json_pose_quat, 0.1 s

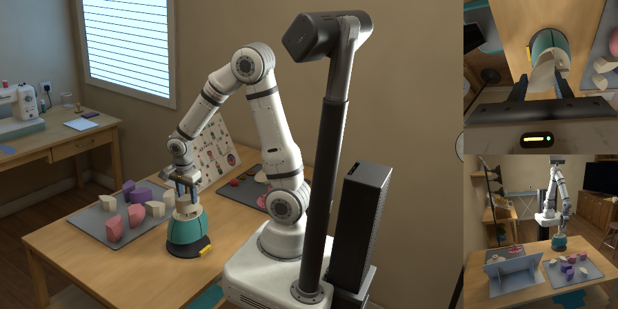R 434 -13 243, -1 -16 -99, 100 -6 0, 48. Base. Camera -305 964 977, 46 -78 -42, -86 -52 4
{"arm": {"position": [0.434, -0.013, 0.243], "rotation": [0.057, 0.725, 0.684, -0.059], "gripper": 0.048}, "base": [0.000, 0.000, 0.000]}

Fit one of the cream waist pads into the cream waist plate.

{"arm": {"position": [0.438, -0.017, 0.237], "gripper": 0.043}}
